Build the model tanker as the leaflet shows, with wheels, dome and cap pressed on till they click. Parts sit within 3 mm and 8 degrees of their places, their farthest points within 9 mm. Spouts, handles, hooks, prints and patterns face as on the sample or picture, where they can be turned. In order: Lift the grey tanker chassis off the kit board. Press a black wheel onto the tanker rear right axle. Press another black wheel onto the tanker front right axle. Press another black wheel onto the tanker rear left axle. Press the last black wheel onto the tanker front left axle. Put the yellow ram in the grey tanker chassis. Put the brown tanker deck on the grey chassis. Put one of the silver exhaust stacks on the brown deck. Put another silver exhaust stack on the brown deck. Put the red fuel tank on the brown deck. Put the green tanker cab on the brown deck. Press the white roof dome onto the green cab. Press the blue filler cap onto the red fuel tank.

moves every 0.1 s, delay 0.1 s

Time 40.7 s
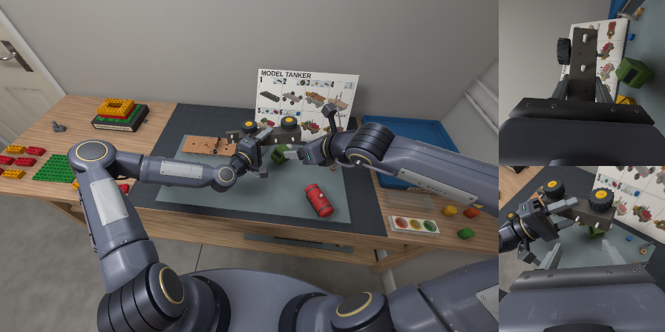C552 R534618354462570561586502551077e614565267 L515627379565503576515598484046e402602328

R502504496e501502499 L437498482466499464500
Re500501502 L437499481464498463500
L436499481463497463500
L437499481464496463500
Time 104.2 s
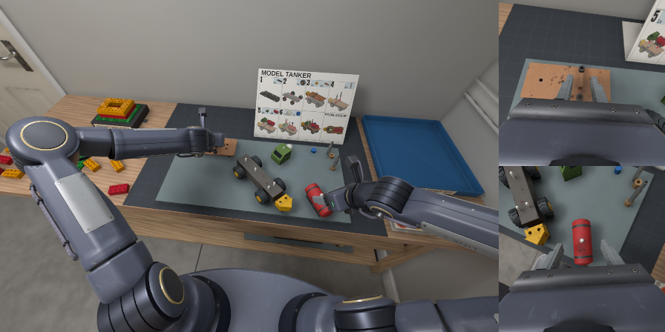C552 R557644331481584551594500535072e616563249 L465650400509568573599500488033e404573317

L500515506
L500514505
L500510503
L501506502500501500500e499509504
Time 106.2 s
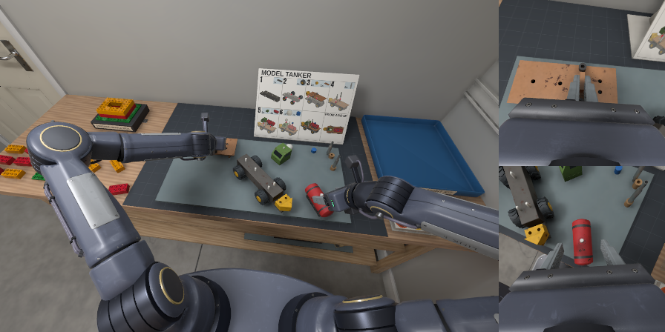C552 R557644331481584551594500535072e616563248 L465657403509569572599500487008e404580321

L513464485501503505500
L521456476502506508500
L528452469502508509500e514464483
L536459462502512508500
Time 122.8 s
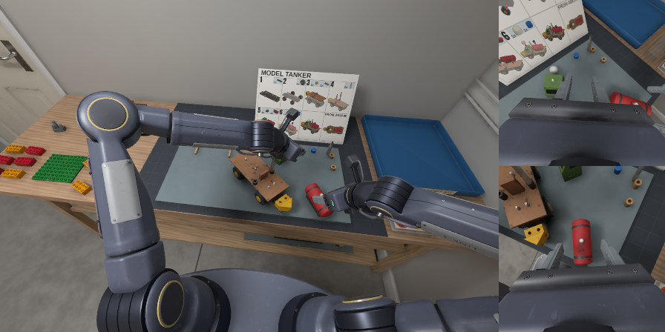C552 R557644331481584551594500535072e616563249 L543634371560567544560500420037e436568329

L559511531501499499500e556536520
L552512527e552532513
L543512523502500499500
L527510515
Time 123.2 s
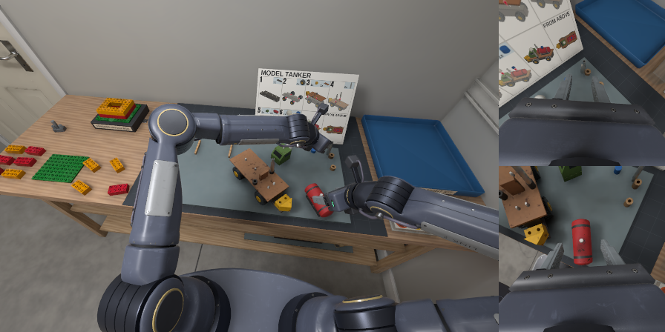C552 R557644331481584551594500535072e616563248 L564638382560567544560500420037e458582337

L515508509501500499500
L504504504
hold
hold
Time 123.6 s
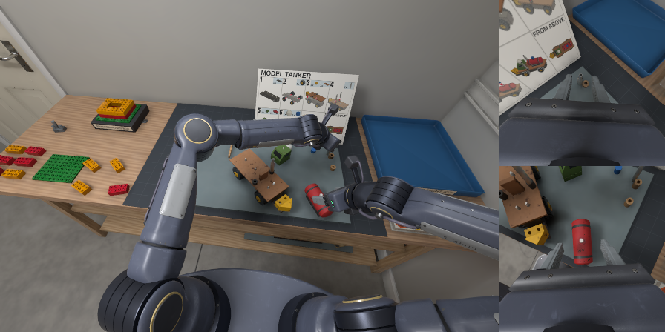C552 R557645331480584551594500535072e616563249 L575643388560566545560500420037e466588337

hold
hold
hold
L499498499
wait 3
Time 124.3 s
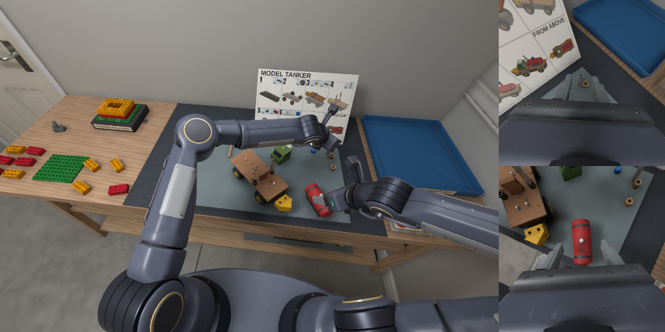C552 R557645331480584551594500535072e616563249 L575643388560566545560500420037e466588337

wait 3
L500503501
L502509503
L504516505
L506520506
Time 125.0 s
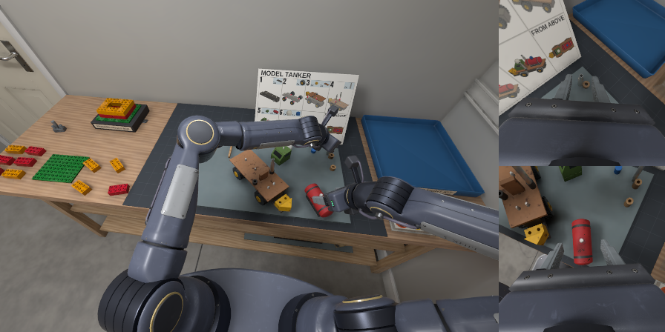C552 R557645331480584551594500535072e616563249 L575645389560566545560500420037e467590338

L507522506
L507521506
L504515504
L502509502
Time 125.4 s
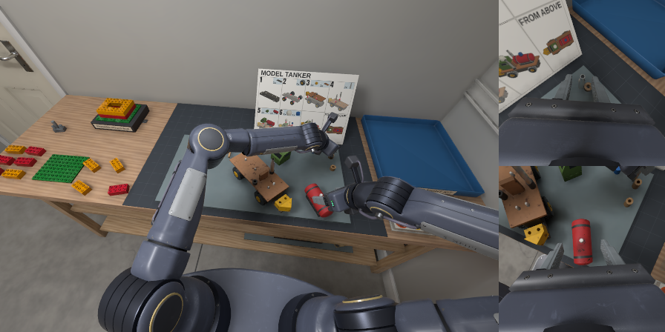C552 R557645331480584551594500535072e616563249 L579654392560566545560500420037e472596338

L501504500
hold
hold
L498498499500500500463
hold
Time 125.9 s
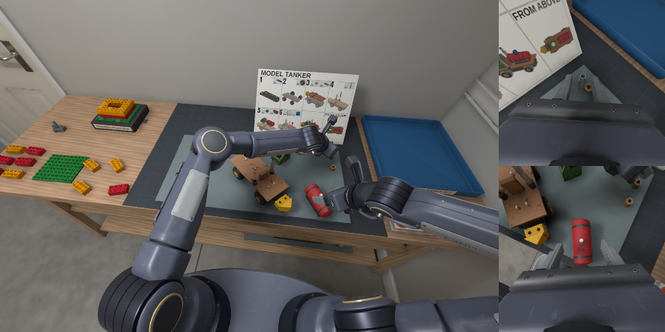C552 R557645331480584551594500535072e616563249 L580656392560566545560500420037e473598338

hold
hold
hold
hold
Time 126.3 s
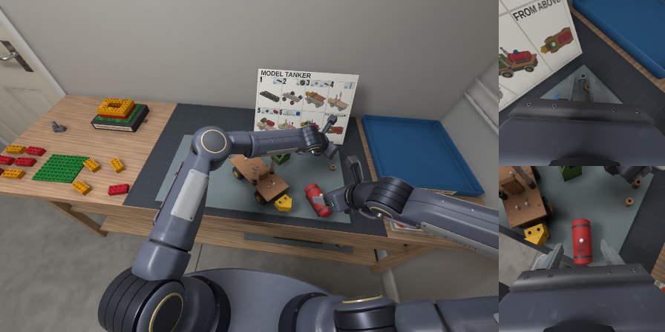C552 R557645331480584551594500535072e616563249 L579656392560566545560500420018e473598338

hold
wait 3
L499494499
L499487498
L498474493499500502500
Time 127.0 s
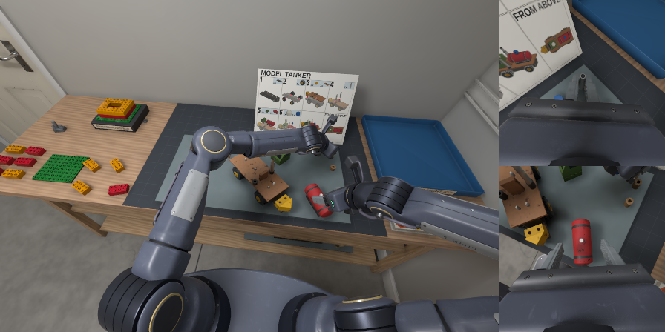C552 R557645331480584551594500535072e616563249 L579656392560566545560500420011e473598338

L497464486497500504500
L494452477495500506500
L490449471494500508500
L482452467493500509500
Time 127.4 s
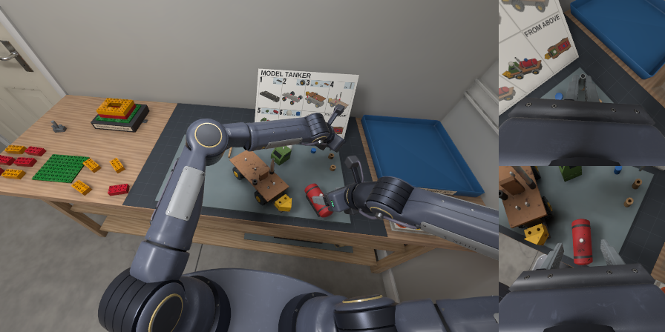C552 R557645331480584551594500535072e616563249 L578643387557570543560500420011e471590337

L472463464493500508500
L459479465495500506500
L448491465496500505500
L441498464
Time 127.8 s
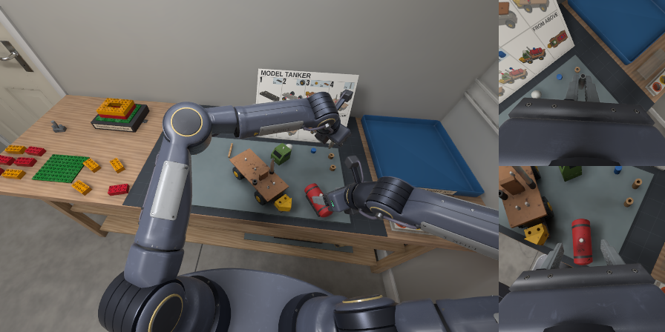C552 R556645331480584551594500535072e616563249 L568627374549579537560500420011e463576333

L439500464
L440500465500500500500
L441500465501500498500e442479474
L441500465503500496500e441479466
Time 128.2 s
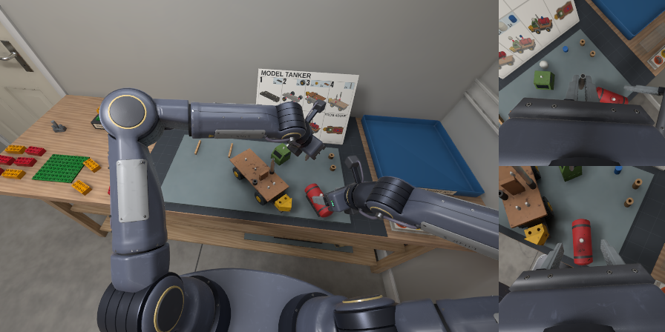C552 R557645331480584551594500535072e616563249 L547626362547581535560500420011e441565327

L441500466504500494500e442478458
L441504474505500493500
L444510484505500492500
L451518495505500492500
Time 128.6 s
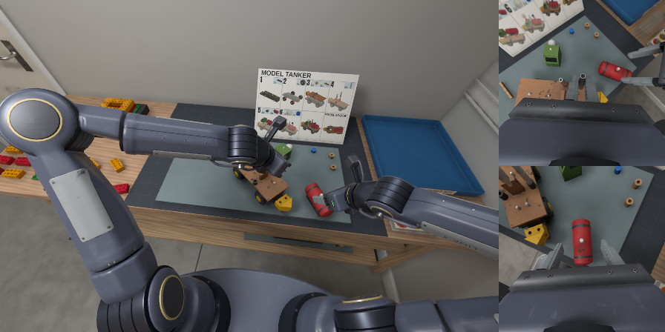C552 R557644332480584551594500535072e616563249 L521626348553575540560501420011e418555311

L460522502505500493500e471505480
L475520503503500495500
L488513502
L496506500
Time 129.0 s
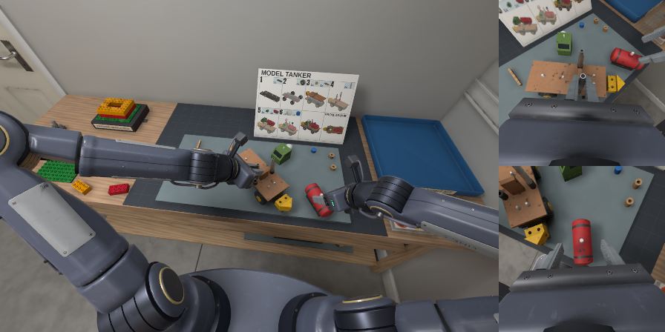C552 R557644332480584551594500535072e616563249 L505633348559567545560500420011e405556302

hold
hold
hold
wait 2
L501500499
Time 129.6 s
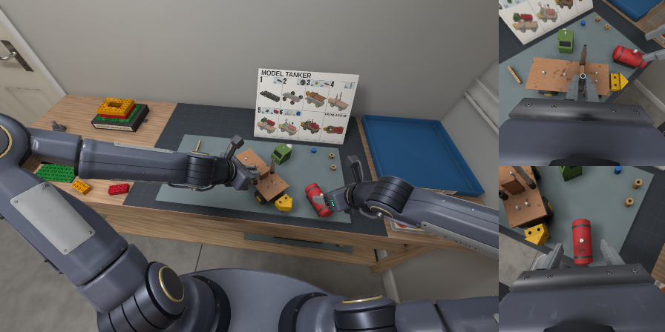C552 R557644332481584551594500535072e616563249 L504636348560566545560499420011e404558302

hold
hold
hold
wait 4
L500501499501500500500
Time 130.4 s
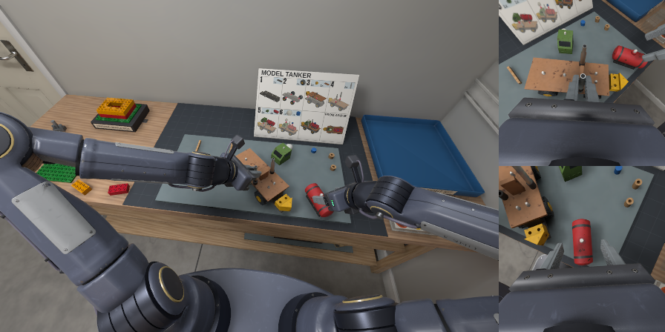C552 R557644332481584551594500535072e616563249 L504636348560566545560499420011e404558303

L500503499
L499504499
L499505499
L500505499
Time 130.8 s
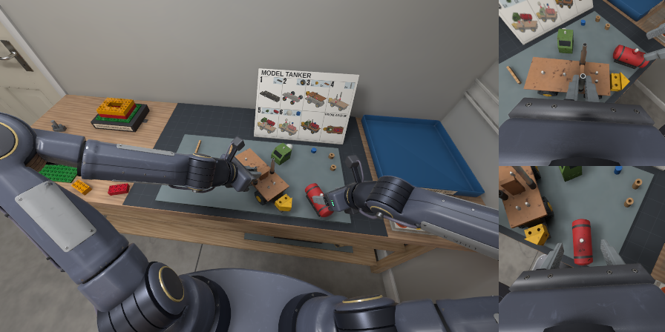C552 R557644332481584551594500535072e616563249 L504637348560566545560500420011e403560305

L500506499
L500506499
L500505499
L500503499
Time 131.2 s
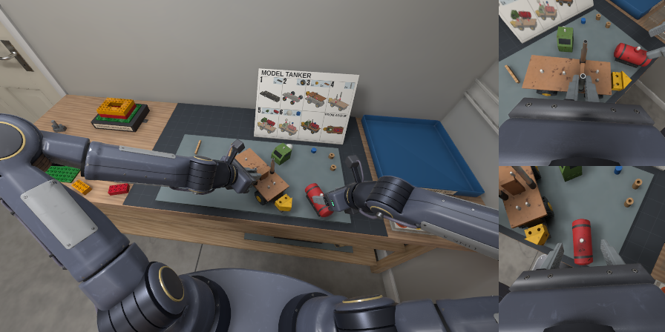C552 R557644332481584551594500535072e616563249 L504639348560566546560500420011e402563307

hold
hold
L500503499
hold
L500503499
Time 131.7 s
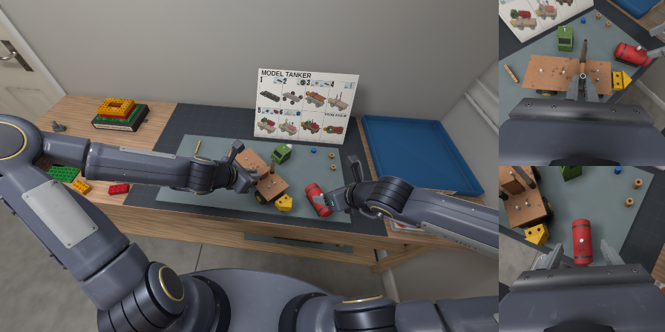C552 R557644332481584551594500535072e616563249 L504640348560566546560500420011e402564308

hold
hold
L500499499500500500500
hold
hold
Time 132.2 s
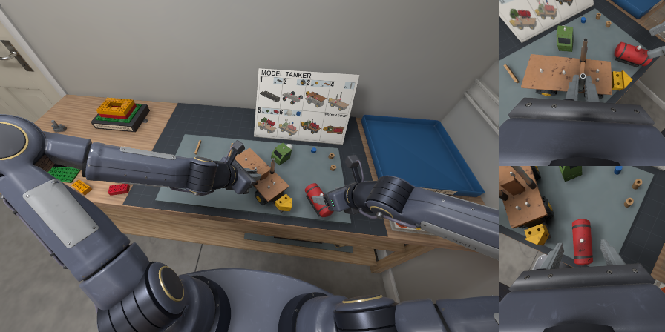C552 R557644332481584551594500535072e616563249 L504640348560566546560500420011e401564308

hold
L500500499500500500516
hold
hold
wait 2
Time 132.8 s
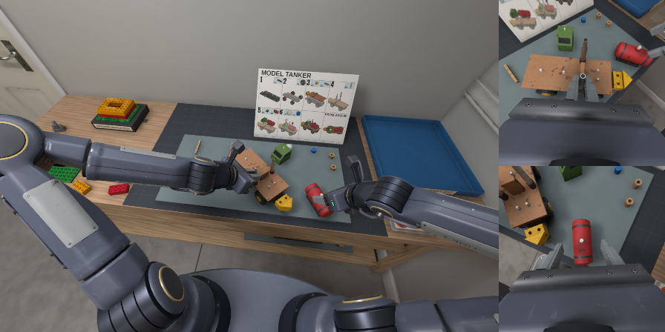C552 R557644332481584551594500535072e616563249 L504640348560566546560500420014e402564308

hold
L499499499
hold
hold
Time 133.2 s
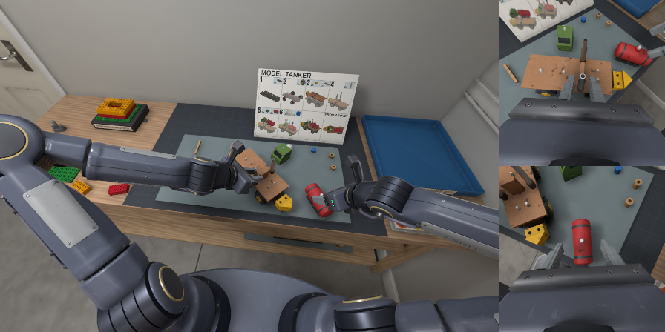C552 R557644332481584551594500535072e616563249 L504640348560566545560500420027e402564308

R499503500 L500496499
R499507501 L500492499
R498514503 L500485499
R497518504 L499479498499501500500
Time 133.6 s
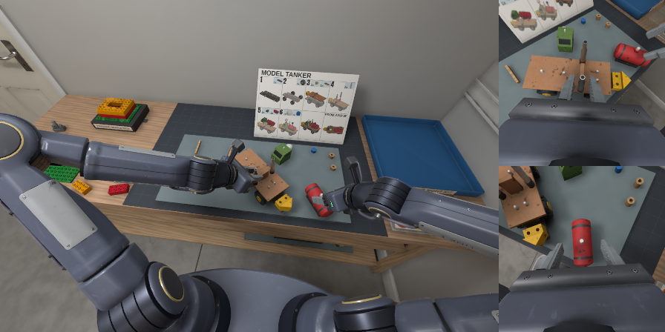C552 R557646332480584551594500535072e616563250 L504638348560566545560500420027e402562306

R497516504 L498478496498502499500e510471470
R498513503 L496479494497503497500e498486475
R499511502 L495482493496504497500
R498512503 L490481487494504497500
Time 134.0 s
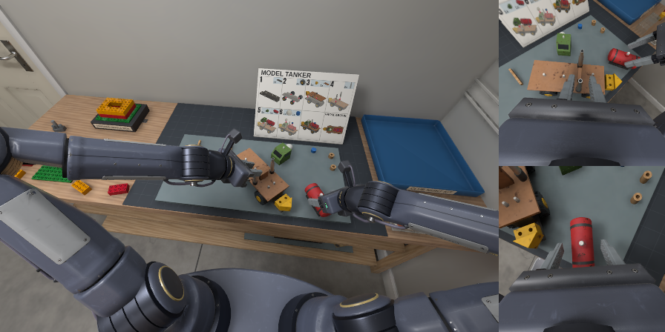C552 R556653334480584551593500535072e618567257 L503630347563566541558496419027e405552296

R498514504 L482479478492504497500
R498513503 L475480473495499500500
R499509501 L472485473501491505500e492484447
R500505500500500500460 L476494477505487508500
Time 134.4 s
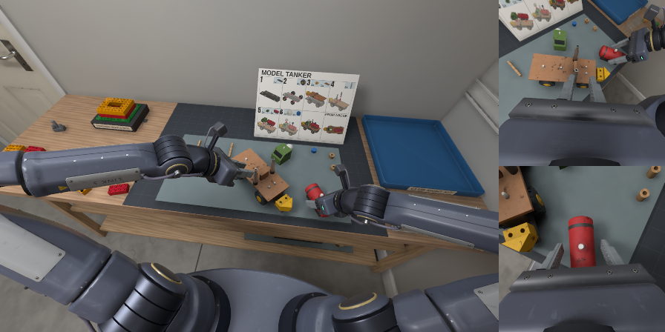C552 R555659335480584551593500536072e621573262 L495622339564568536557490419027e391560287

R500502500500500500460 L483500484505489508500
R500500500500500500460 L490501492503493505500
R500499500 L496500497501497502500
R500499499500500500460
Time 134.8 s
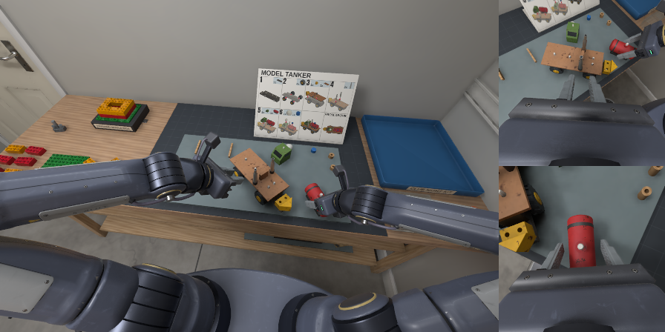C552 R555660336480584551594500535071e621574264 L489621334552571548568500427027e396549270

R499499499500500500460
R499499499500500500490
R499499499500500500490
R500499499500500500490
hold
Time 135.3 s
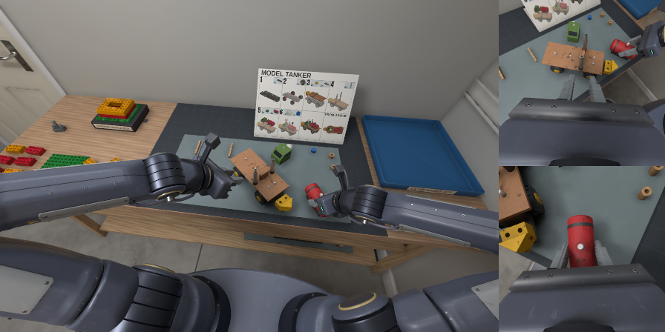C552 R555660336480584551593500535047e621574263 L489621334551571548568500427027e396549269

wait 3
R499495499
R498489500
R495477502e492483493
R490465505501498500500e488478492
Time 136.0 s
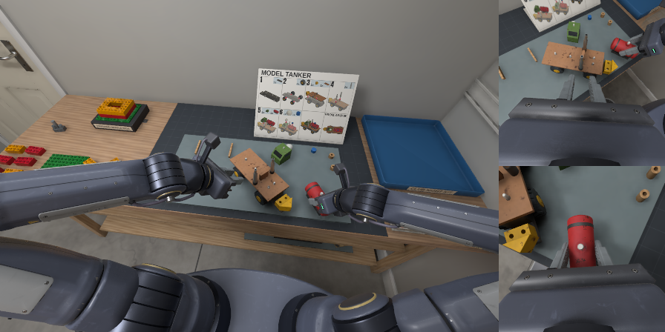C552 R555657336480584551594500535047e620572263 L489621334551571548568500427027e396549269

R483455508501497500500e486476494
R477449511500496500500e486481500
R473445513500495500500e488487505
R472446514500494500500
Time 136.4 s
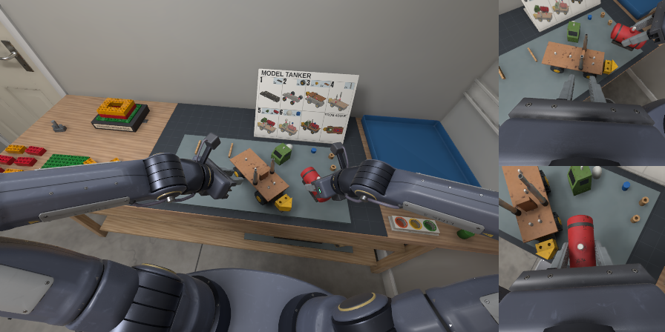C552 R548638340479584550592500539047e615564261 L489621334551571548568500427027e397548269

R469453516500495500500
R464462519500495500500
R456475523500495500500
R450487527501495500500
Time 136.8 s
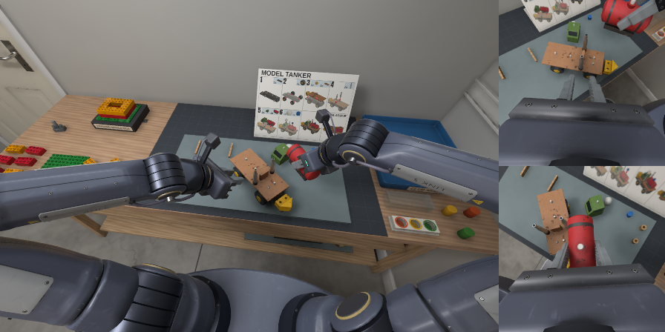C552 R534621348475584548589500546047e610560269 L489621334551571548568500427027e397549269

R447496529501495500500e471509557
R445499529501495500500e467513556
R446502528500495500500
R451506525500495500500
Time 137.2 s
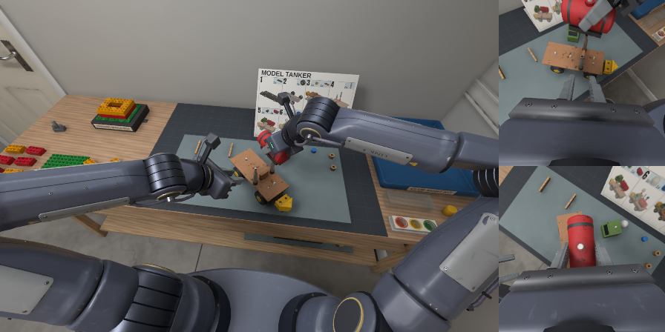C552 R513619360472584546585500553047e598563291 L489621334551571548568500427027e397548269

R462519520501495501500
R475532513501496501500
R489542506501496501500
R497543501501496500500e501521514
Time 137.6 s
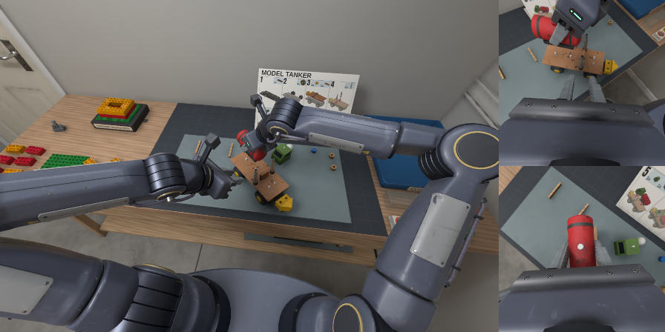C552 R498628368469584544582500558047e587569306 L489621333551571548568500427027e397549269

R501534498
R501519498
R501507498
hold
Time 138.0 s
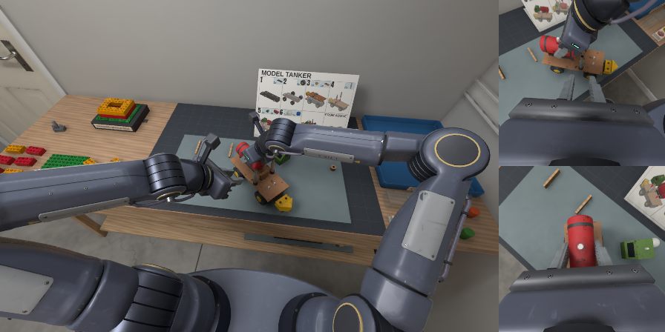C552 R498641368468584544580499560047e587575310 L489621333551571548568500427027e397548269

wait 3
R500499499
hold
hold
R501500499
R501501500
R501503500
R501504500500500501500
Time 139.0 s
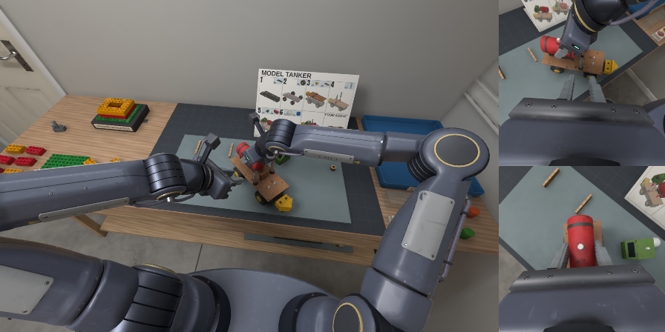C552 R498641368468584544580499560047e587576310 L489621333552571548568500427027e397548269

R501504499
R501504499
R500505498
R500505499
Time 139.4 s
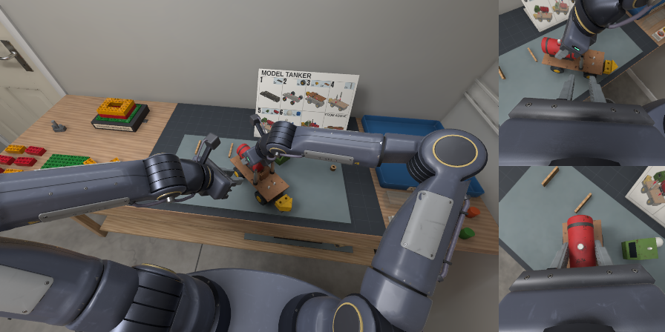C552 R499643368467584544580500560047e587577310 L489621333552571548568500427027e397548269

R500504499
hold
L500500499
R500499499
hold
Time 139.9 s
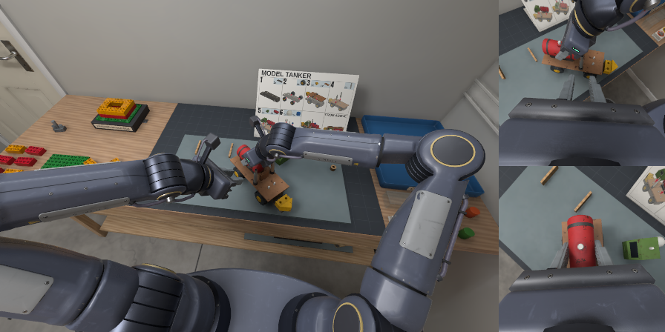C552 R499644368467584543580500560047e587577311 L489621334552571548568500427027e397548269

hold
hold
hold
hold
R500499499500500500516
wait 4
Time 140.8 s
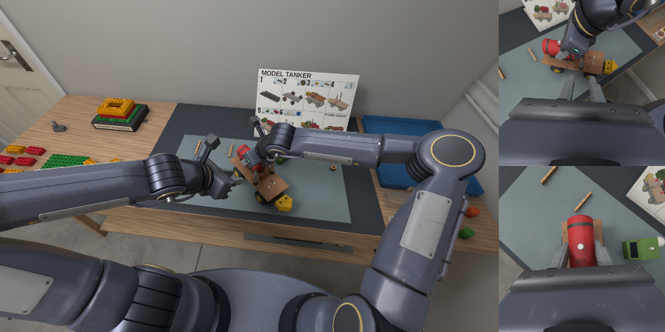C552 R499644368467584544580500560047e587577311 L489621333552571548568500427027e397548269

hold
R500500499
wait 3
R501494499
R501489499
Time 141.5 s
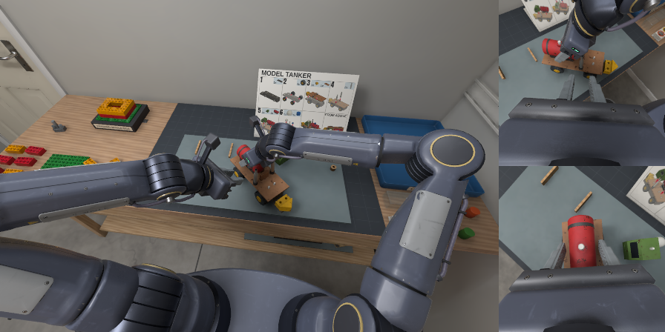C552 R498644368467584544580500560063e587577311 L489621333552571548568500427027e397548269

R500480499
R501474499500501500511
R505470502500505500500
R510473506499511499500
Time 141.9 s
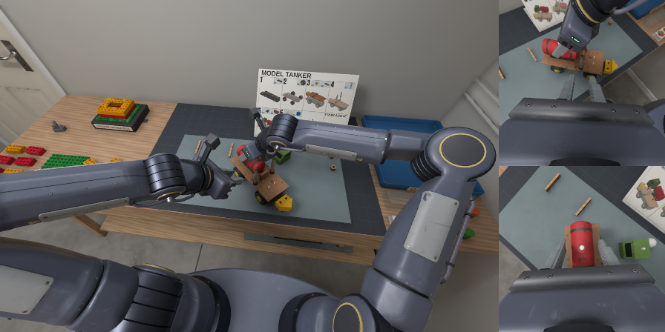C552 R499636368467584544580500559063e587574309 L489621333552571548568500427027e397548269

R517477512499521499500
R523482516498529499500 L500499499
R527486517498534499500
R527491517498535499500e483491501
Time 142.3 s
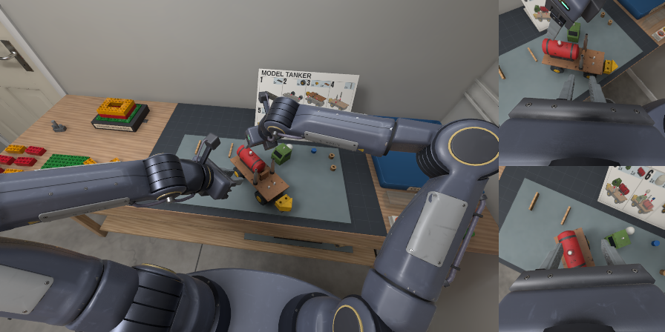C552 R506627374483585550595500531074e584566306 L489621334552571548568500427027e397548269

R527500516498536500500
R524511514498536500500
R522519512498536500500
R521525510498536500500
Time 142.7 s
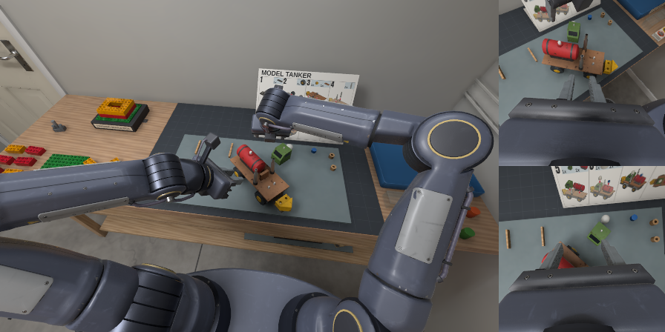C552 R517629380510587549598500480074e576564307 L489621334552571548568500427027e397549269

R521527509498536501500
R520527508498535501500
R518526507498531501500
R515524506499525501500
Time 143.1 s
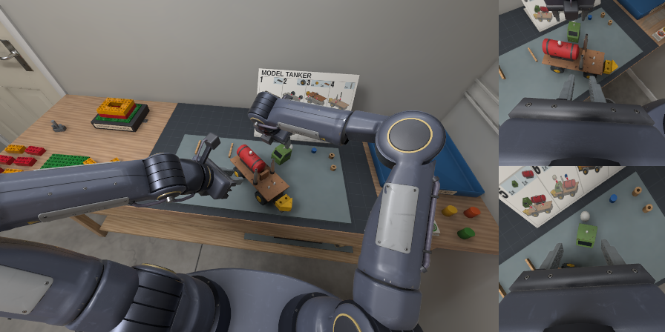C552 R524638384528588537580500440074e567569314 L489621333552571548568500427027e397549269

R510518504500516501500
R505511502500507500500
R502505500500502500500
hold
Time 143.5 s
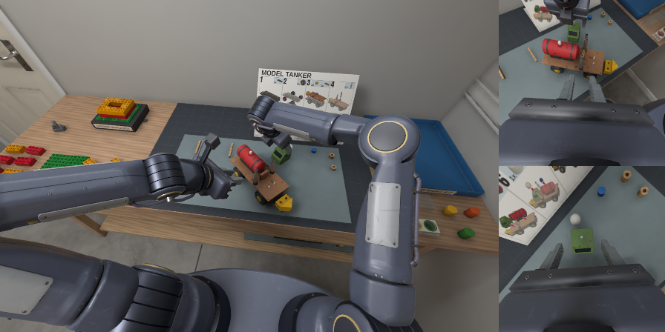C552 R529647386536589528562500422074e564574318 L489621333552571548568500427027e397549268

hold
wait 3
R502504500
R503509501
R504516502500501500500
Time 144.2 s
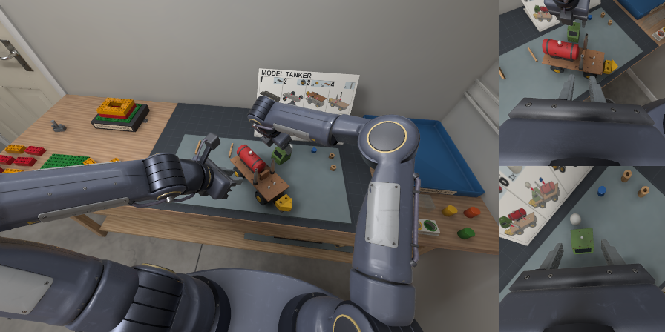C552 R529647386536589528562500422074e564575318 L489621333552571548568500427027e397549269

R504519502
R504521502e503515507
R505520502e504514506
R504516501
